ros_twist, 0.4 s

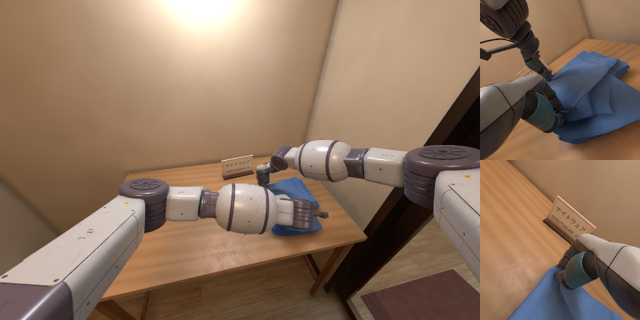R 853 -125 78, -9 -6 -99, 89 45 -11, 0, tips 27 55 152, 26 77 157, 6 61 151. L 655 -176 78, 11 2 -99, -98 -19 -11, 0, tips 19 -52 151, 28 -71 155, 6 -69 153. Base. Head 0 35. Camera 170 0 734, 81 0 -58, 0 -100 0

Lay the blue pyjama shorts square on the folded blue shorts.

right_twist: {linear: {x: 0.006, y: 0.002, z: 0.006}, angular: {x: 0.03, y: -0.07, z: -0.06}}
right_gripper: {position: 0.002}
right_thumb: {thumb_x: -0.012, thumb_y: -0.090, thumb_z: 0.037}
right_index: {index_x: 0.002, index_y: 0.063, index_z: 0.025}
right_middle: {middle_x: -0.001, middle_y: 0.034, middle_z: 0.013}
left_twist: {linear: {x: -0.009, y: -0.002, z: 0.004}, angular: {x: -0.04, y: 0.08, z: 0.02}}
left_gripper: {position: 0.009}
left_thumb: {thumb_x: -0.009, thumb_y: 0.094, thumb_z: 0.038}
left_index: {index_x: 0.003, index_y: -0.062, index_z: 0.023}
left_middle: {middle_x: -0.002, middle_y: -0.033, middle_z: 0.013}
cmd_vel: {linear: {x: 0.000, y: 0.000}, angular: {z: 0.000}}
head: {pan: 0.00, tilt: 0.00}
